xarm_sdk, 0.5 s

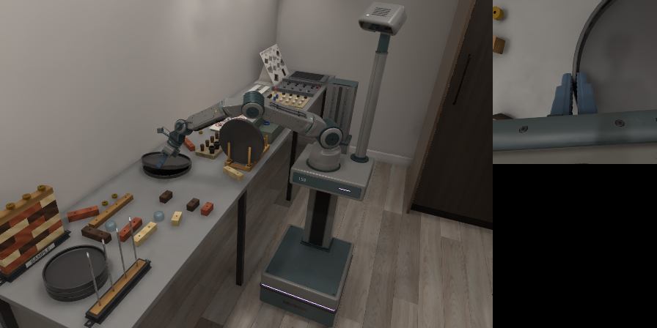R 389 -716 83, 37 -43 -83, -91 -34 -23, 5. Base. Camera 1639 271 980, -80 -34 -50, -41 91 3
arm.set_servo_cartesian([388.9, -716.2, 82.7, -164.5, -30.9, -77.7])
arm.set_gripper_position(42)
base.move(0.0, 0.0, 0.0)

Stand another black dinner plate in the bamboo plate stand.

arm.set_servo_cartesian([383.2, -718.9, 163.3, -140.6, -26.0, -89.0])
arm.set_gripper_position(0)
